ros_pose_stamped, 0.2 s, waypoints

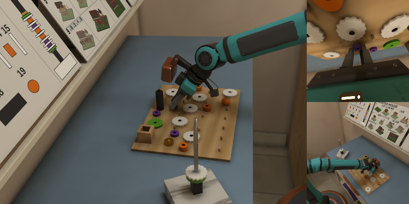R 650 -131 852, 58 -2 -82, 4 100 0, 26. Camera 423 1002 1564, 22 -83 -52, -97 -22 -7
pose: {position: {x: 0.6503, y: -0.1306, z: 0.8520}, orientation: {x: 0.018, y: 0.953, z: -0.004, w: 0.303}}
gripper: {position: 0.0260}

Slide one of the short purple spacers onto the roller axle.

pose: {position: {x: 0.6444, y: -0.1107, z: 0.8939}, orientation: {x: 0.016, y: 0.953, z: -0.003, w: 0.302}}
gripper: {position: 0.0000}
